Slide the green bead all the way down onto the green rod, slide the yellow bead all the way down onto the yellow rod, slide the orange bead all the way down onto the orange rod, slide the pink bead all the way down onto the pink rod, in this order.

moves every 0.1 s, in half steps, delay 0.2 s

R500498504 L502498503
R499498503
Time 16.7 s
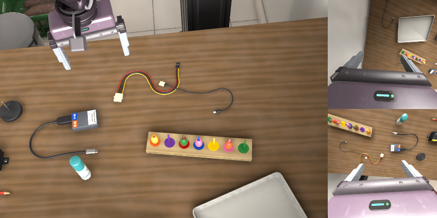C561 R452653368500600500403500477110e403557416 L576644326500600500403500477110e574616410

R497500499499498498500
R493502492497494495500
R490508487495490491500
R488514484494488490500e490530515
R489518478493484488500e490532515
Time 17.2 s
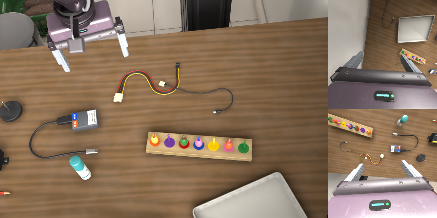C561 R451653366503600499403503474110e401562419 L576644326500600500403500477110e574616410

R495526477491478485500e493548519
R504534476489472481500e491564517
R518540475486466481500e500574512
R532546476486462481500e507582503
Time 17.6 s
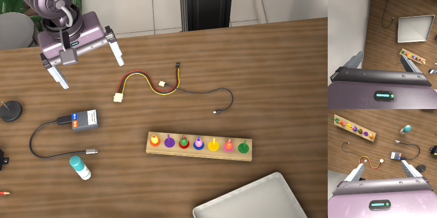C561 R450659360515599495409511460110e399574423 L576644326500600500403500477110e574616410

R551548472484456482500e517590490
R568548473481452484500e526592482
R583544471479450485500e535584472
R593540472480450486500e541576463
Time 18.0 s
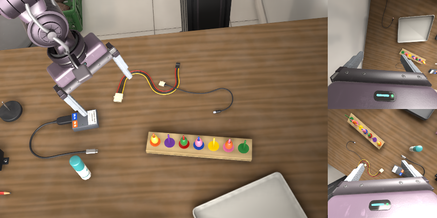C561 R458670353532594492429518432110e402592422 L576644326500600500403500477110e574616410

R596530473479450489500e545564459
R591522477479454492500e545552459
R583514483480458494500e542540461
R570510488482464494500e538530466
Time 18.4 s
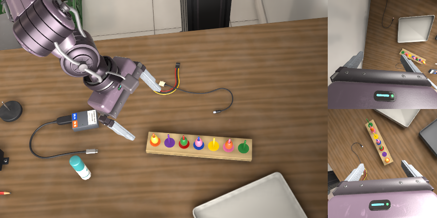C561 R479678347545589492462511408110e411606414 L576644326500600500403500477110e574616410

R553504491486474497500e530520472
R535502495492484498500e523512479
R518498499
R505498501498498501500
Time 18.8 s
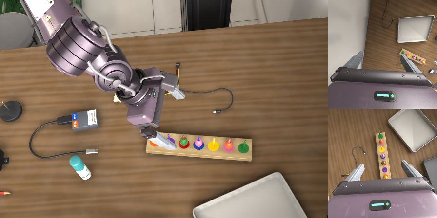C561 R493681344549587494486501401110e417610408 L576644326500600500403500477110e574616410

hold
hold
hold
hold
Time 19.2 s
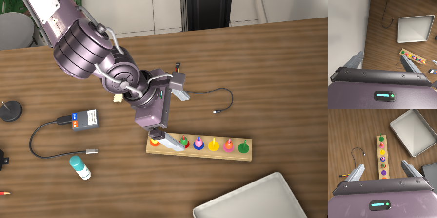C561 R494681343549587494488500401110e418611408 L576644326500600500403500477110e574616410

hold
R500496504
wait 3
R502510503500500500460
R502524503499500498460
R502542503499500498460
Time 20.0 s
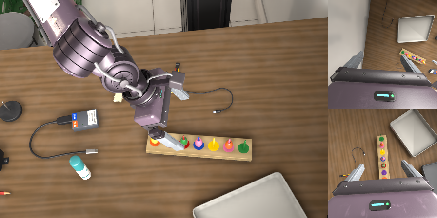C561 R494681344549587494488500401110e418611408 L576644326500600500403500477110e574616410

R501554502
R501546502500502500460
R502530503500502500460
R500514504498500501460
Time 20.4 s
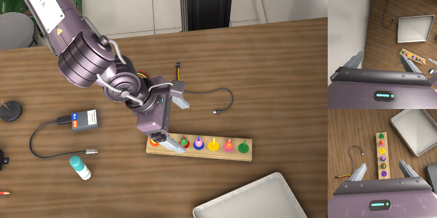C561 R494691344550586494488500401083e420614409 L576644326500600500403500477110e574616410

R501504502
R501500502
hold
hold
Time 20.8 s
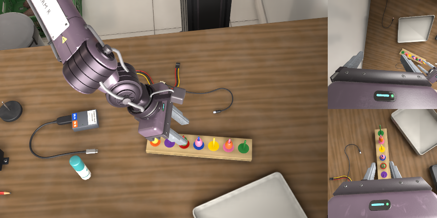C561 R494694344550586493488500401036e421615409 L576644326500600500403500477110e574616410

R501510502501500502500
R500526500
R500540500
R500548500
